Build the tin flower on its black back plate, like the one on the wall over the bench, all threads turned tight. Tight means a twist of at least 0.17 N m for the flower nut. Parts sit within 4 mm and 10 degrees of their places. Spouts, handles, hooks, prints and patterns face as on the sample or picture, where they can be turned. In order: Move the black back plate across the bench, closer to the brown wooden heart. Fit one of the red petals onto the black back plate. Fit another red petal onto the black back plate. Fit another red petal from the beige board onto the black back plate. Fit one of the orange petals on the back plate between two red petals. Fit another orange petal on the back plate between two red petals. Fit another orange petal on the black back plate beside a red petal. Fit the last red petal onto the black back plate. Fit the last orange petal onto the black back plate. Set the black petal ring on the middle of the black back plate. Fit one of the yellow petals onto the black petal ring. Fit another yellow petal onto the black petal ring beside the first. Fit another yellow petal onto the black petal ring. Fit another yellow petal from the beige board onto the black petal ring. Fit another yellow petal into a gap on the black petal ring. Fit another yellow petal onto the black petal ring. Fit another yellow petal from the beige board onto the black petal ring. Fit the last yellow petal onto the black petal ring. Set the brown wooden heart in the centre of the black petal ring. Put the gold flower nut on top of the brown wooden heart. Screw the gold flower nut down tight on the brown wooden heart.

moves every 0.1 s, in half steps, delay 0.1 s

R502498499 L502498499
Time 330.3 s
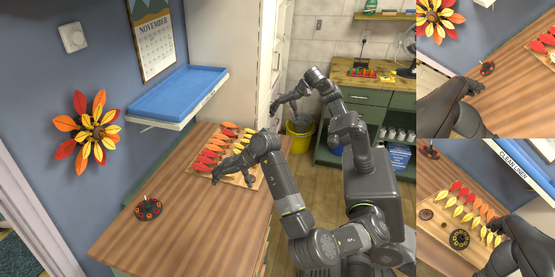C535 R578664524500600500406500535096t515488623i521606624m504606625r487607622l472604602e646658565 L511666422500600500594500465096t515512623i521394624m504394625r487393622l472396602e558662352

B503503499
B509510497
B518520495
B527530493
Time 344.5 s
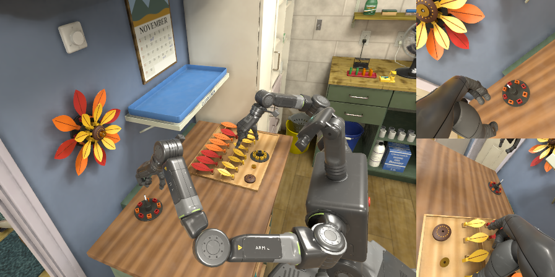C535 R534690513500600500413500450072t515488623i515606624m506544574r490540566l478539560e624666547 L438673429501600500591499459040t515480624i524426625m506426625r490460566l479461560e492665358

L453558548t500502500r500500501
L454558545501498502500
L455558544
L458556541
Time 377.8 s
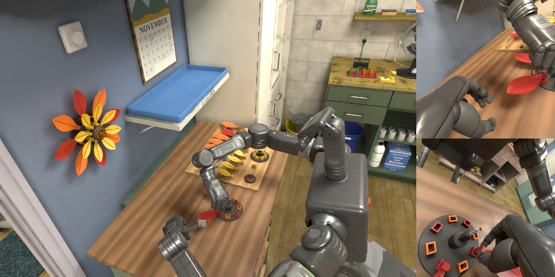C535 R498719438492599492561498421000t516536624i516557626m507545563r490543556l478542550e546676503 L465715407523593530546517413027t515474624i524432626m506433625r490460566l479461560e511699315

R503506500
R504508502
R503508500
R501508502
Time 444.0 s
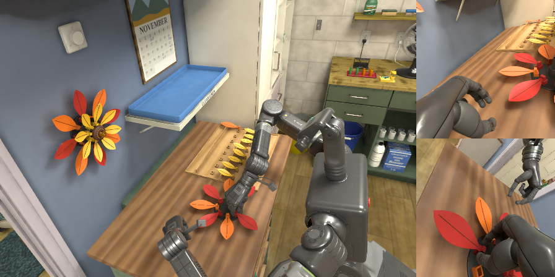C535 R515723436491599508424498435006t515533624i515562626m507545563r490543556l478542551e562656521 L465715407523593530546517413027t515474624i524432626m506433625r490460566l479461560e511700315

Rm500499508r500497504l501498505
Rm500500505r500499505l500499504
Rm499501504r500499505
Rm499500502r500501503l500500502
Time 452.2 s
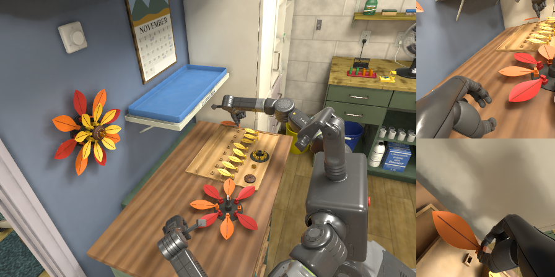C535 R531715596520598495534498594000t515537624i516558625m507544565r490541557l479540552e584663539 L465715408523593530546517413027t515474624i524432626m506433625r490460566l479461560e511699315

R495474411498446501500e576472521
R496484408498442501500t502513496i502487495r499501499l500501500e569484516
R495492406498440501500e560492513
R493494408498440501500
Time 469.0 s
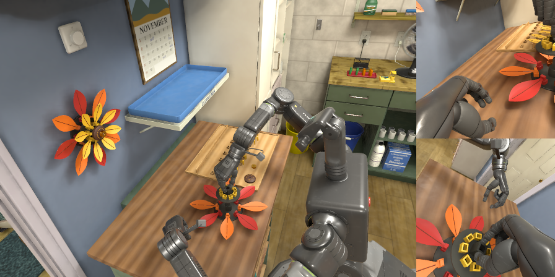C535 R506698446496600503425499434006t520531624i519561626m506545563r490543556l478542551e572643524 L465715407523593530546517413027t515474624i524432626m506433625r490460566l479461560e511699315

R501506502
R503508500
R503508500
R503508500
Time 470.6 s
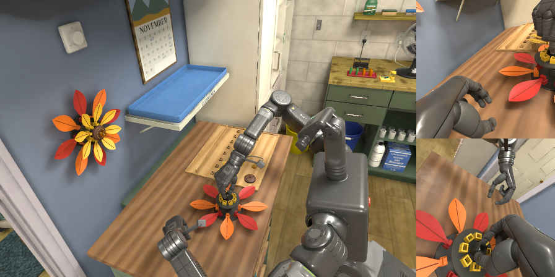C535 R506707446494600503426498433006t519531624i519561626m506545563r490543556l478542551e571647525 L465715407523593530546517413027t515474624i524432626m506433625r490460566l479461560e511699315

R503508500
R503508500
R503510500
R503510500
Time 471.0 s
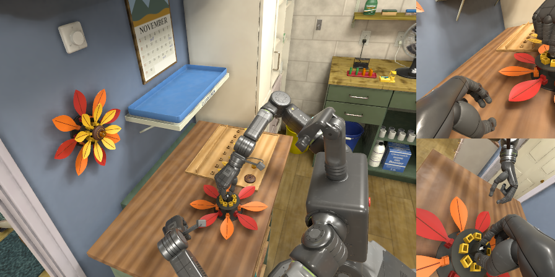C535 R506709446494600503426498433007t519531624i519561625m506545563r490543556l478542551e570648525 L465715407523593530546517413027t515474624i524432626m506433625r490460566l479461560e511699315

R501508502e499498498
R501508502
R501508502
R503510500
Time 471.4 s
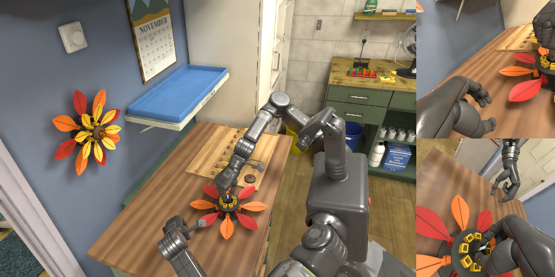C535 R506711446494600503426498433007t519531624i519561625m506545563r490543556l478542551e570648525 L465715407523593530546517413027t515474624i524432626m506433625r490460566l479461560e511699315

R503508500
R501506502
R501504502
hold
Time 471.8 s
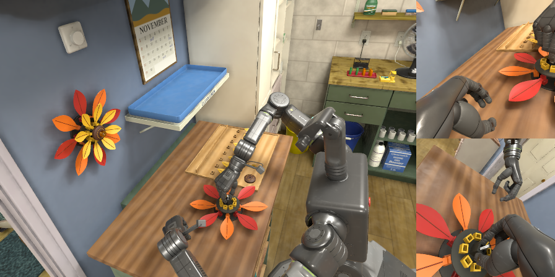C535 R506714446494600503426498433007t519531624i519561625m506545563r490543556l478542551e569649525 L465715407523593530546517413027t515474624i524432626m506433625r490460566l479461560e511699315

R503500500
hold
hold
hold
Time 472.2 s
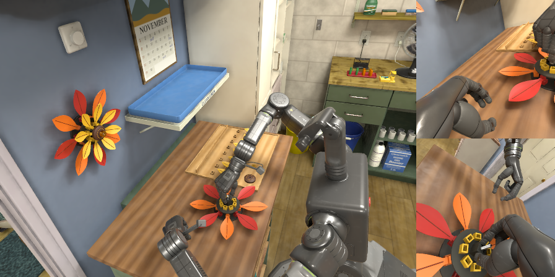C535 R506714446494600503426498433007t519531624i519561625m506545563r490543556l478542551e569649525 L465715407523593530546517413027t515474624i524432626m506433625r490460566l479461560e511699315

R501498502t502516495i500482493
Rt500506498i499494498
Rt500499500i500501500
Ri501501500
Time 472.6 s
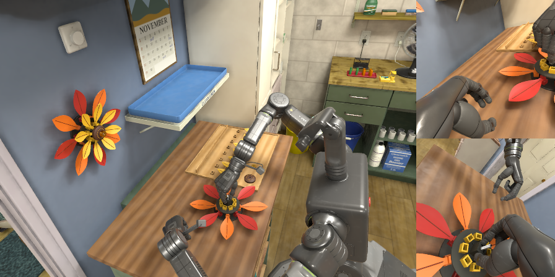C535 R506714446494600503426498433008t519530624i518562626m506545563r490543556l478542551e569650525 L465715407523593530546517413027t515474624i524432626m506433625r490460566l479461560e511699315

Rt500498500i501502500
Rt500498500i501502500
Rt500497500i501503500
Rt499498500i500503500m500500501r500499501l500500501
Rt498498500i498502500m500499505r500498504l500498504
R503496500t497499500i497501500m500500506l500499503
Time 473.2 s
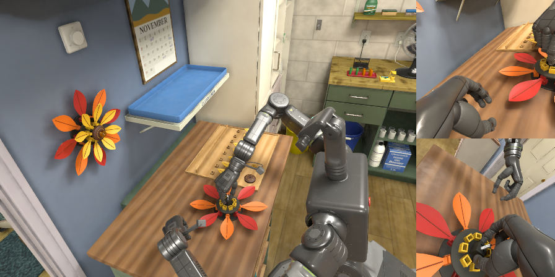C535 R506714446494600503426498433014t519527624i520566626m506545563r490543556l478542551e569650525 L465715407523593530546517413027t515474624i524432626m506433625r490460566l479461560e511699315

R503494500i497501500m500500506r500498506l501498505
R503482500t498500500i497501500m500500506r500499504l501500503
R504466502m500499505r500500504l500500503
R504442502r500500502l500500502
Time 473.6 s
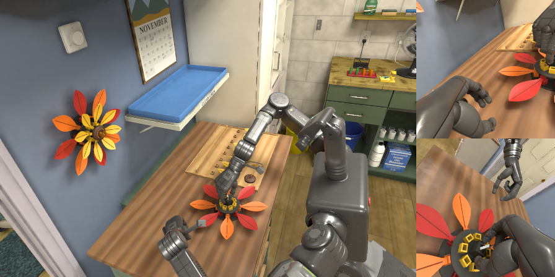C535 R506713446494600503426498433015t516526624i516568626m506544571r490540562l478540556e569649525 L465715407523593530546517413027t515474624i524432626m506433625r490460566l479461560e511699315

R504430509500498500500t500503500i500496500r500500503l501499503
R510448547500492497500t500505500i500495500m500500501l501499502e535500526
R520480590499482496500t500501500i500498499e555532554
R524508615498472494500t500506499i501492498m500500499r500500499l500500499e561560564
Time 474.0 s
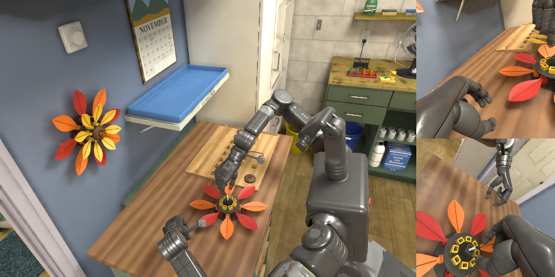C535 R506702450495600503427498431011t516528624i515565626m506543574r490540566l479539559e574646527 L465715407523592530546517413027t515474624i524432626m506433625r490460566l479461560e511699315

R525524616500466493500t500501500i500499500m500500501r499500500l500501500e555568556
R524530615500462493500t500504499i500496499m500500499l500500499e545568544
R522532606501462494500t500511497i501490497m500500497r500500498l500500498e536558531
R521534594501470494500t500501500i500499500m500501500r501500500l500499500e532544523
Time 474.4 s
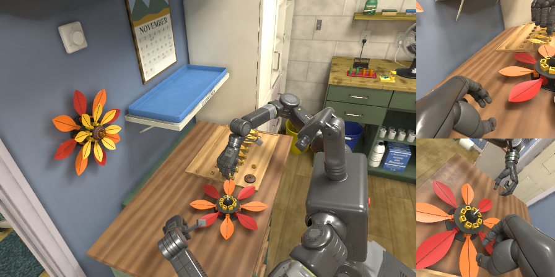C535 R511706473499600501444500417006t516532624i516561625m506543574r490540566l479539559e586659539 L465715408523593530546517413027t515474624i524432626m506433625r490460566l479461560e511699315

R518534577502480496500t500504499i500496499m500500499r500500499l500500499e524530515
R511534552t500493502i499508502m500500502r500500502l500500502
R507528530502496499500
R504516512r500500501
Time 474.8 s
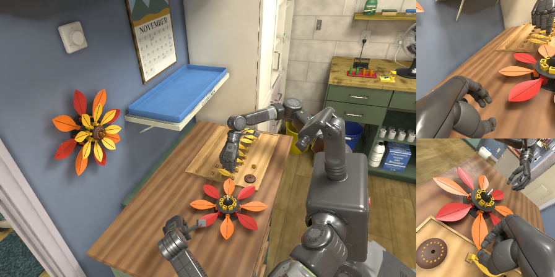C535 R515713490501600502458502409000t516536623i516557624m506544573r490540565l478539558e592667543 L465715407523593530546517413027t515474624i524432626m506433625r490460566l479461560e511699315

hold
hold
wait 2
R502498499
hold
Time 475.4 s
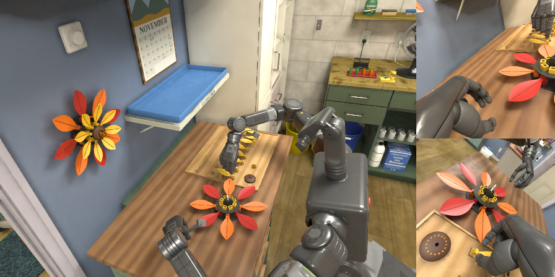C535 R515715491502600502459503409007t516531624i516563625m506544574r490540566l478539560e592668543 L465715407523593530546517413027t515474624i524432626m506433625r490460566l479461560e511699315

R502498499
R502498499
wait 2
R503506500500498500500
R503516500
R502524499503498500500
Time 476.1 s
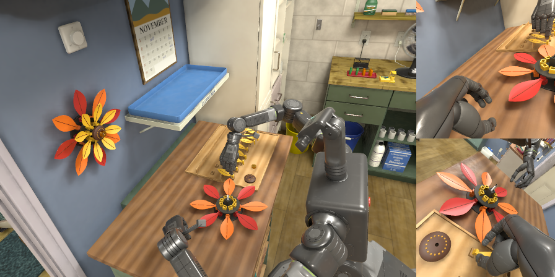C535 R515716491502600502459503409007t516531624i516563625m506544574r490540566l478539560e592668543 L465715407523593530546517413027t515474624i524432626m506433625r490460566l479461560e511699315

R503524498503498500500
R504520499
R503514500
hold
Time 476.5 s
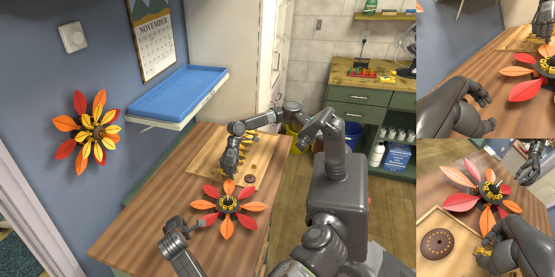C535 R515721491502600503460504408007t516531624i516563625m506544574r490540566l478539560e592670543 L465715407523593530546517413027t515474624i524432626m506433625r490460566l479461560e511699315

hold
hold
Rt499505500i500496500
hold
Rt499505500i500496500
